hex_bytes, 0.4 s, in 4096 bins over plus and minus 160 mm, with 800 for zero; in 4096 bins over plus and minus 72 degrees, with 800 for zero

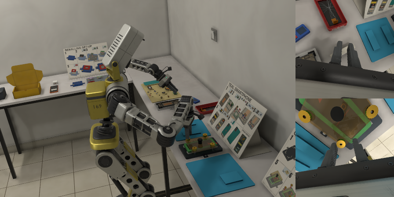R 133 968 1561, 1 100 0, -37 0 -93, 38. L 100 887 2002, 66 70 -27, -38 0 -93, 14. Base. Camera 1835, -4 42 91, 99 10 0

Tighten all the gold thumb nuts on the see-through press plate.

95DA437D37FE7F4274A7B800800800800800800DF1800800800
